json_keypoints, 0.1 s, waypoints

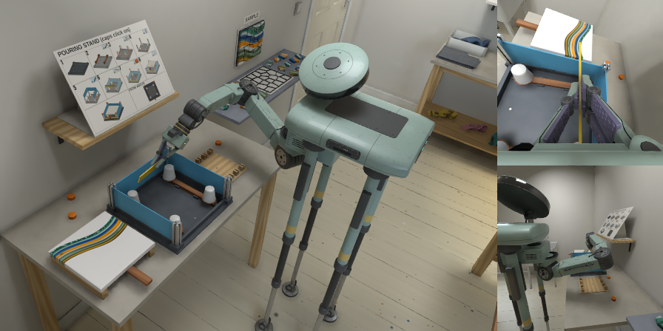R 592 415 1039, 15 72 -68, 96 7 29, 3. Base. Camera -290 1376 2085, 36 -70 -62, -84 -53 11
{"arm": {"points": [573.7, 329.1, 1120.4, 580.8, 414.5, 1035.6, 602.7, 416.1, 1042.1]}, "base": [0.0, 0.0, 0.000]}

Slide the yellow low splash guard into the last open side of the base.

{"arm": {"points": [554.0, 332.4, 1121.6, 559.0, 417.6, 1036.7, 578.4, 419.0, 1041.5]}, "base": [0.0, -0.5, 0.000]}
